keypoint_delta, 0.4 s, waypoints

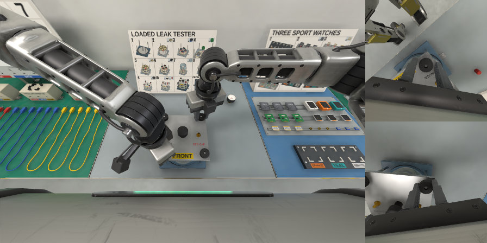R 70 380 260, 0 100 0, 95 0 32, 28. L -70 379 120, -1 100 0, -62 0 78, 40. Base. Head 0 58. Camera 523, 0 85 53, 100 0 0

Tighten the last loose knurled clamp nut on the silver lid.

R501500499516500539484500464 L500500500477500449522500552 B500500500 E501500
